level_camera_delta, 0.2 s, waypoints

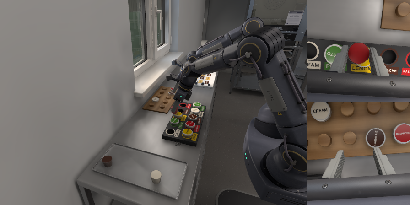R 127 478 1031, -39 91 15, 37 0 93, 53. L 96 469 780, -32 94 12, 37 0 93, 37. Base. Camera 556, -1 49 87, 100 3 0

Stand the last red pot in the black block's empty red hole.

R501500543500500500500 L525500551500500500497 B500500500
